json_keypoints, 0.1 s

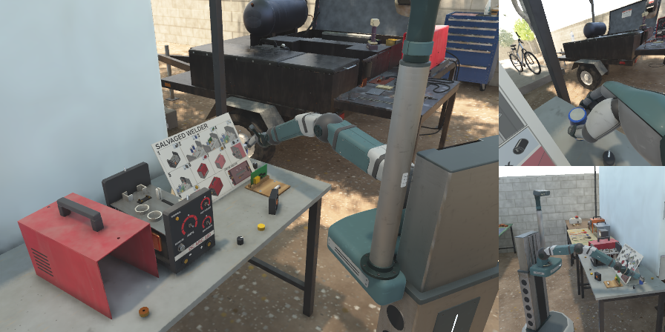R 908 155 84, 46 61 -64, 79 -61 0, 28, tips 16 25 124, 21 67 125, 4 68 126. Base. Camera -607 699 816, 83 -31 -46, -36 -93 -2
{"arm": {"points": [852.5, 82.3, 161.8, 889.3, 169.8, 84.6, 927.2, 140.6, 84.4], "thumb": [15.5, 24.7, 124.4], "index": [20.9, 67.2, 125.2], "middle": [3.9, 68.0, 125.6]}, "base": [0.0, 0.0, 0.000]}

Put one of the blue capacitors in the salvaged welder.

{"arm": {"points": [852.4, 81.9, 174.7, 895.1, 164.8, 97.3, 921.3, 144.5, 97.2], "thumb": [17.6, 53.1, 114.9], "index": [20.0, 49.6, 119.7], "middle": [4.4, 56.5, 121.6]}}
